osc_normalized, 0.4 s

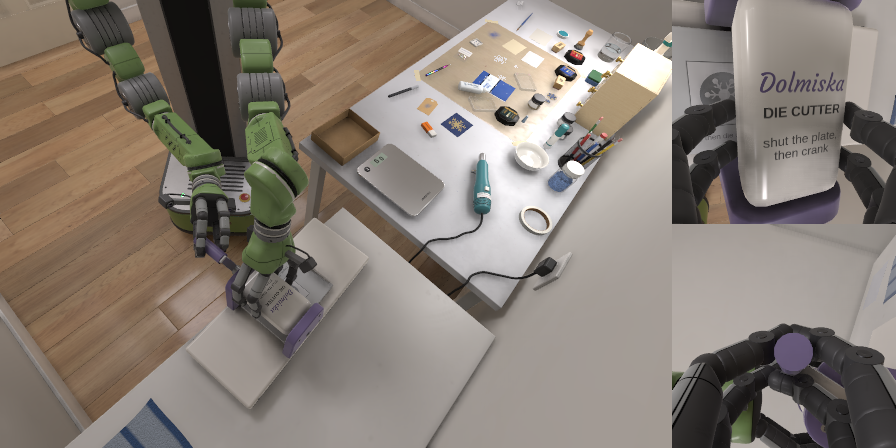R 724 179 174, 94 23 25, 30 -23 -93, 0, tips 20 0 143, 18 9 146, -18 -6 140, -18 -14 147. L 784 276 109, 38 -7 -92, 72 -60 34, 73, tips 19 47 146, 18 -42 146, -18 -44 146, -18 42 146. Camera 1012 312 771, -50 14 -86, 4 99 14

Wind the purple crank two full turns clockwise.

[0.180, -0.155, -0.166, 0.000, 0.000, 0.000, 1.00, 0.000, 0.000, 0.000, 0.000, 0.000, 0.000, 0.000, 0.000, 0.000, 0.000, 0.000, 0.000, -0.001, 0.002, -0.019, 0.000, 0.000, 0.000, 0.08, 0.000, 0.000, 0.000, 0.000, 0.000, 0.000, 0.000, 0.000, 0.000, 0.000, 0.000, 0.000]
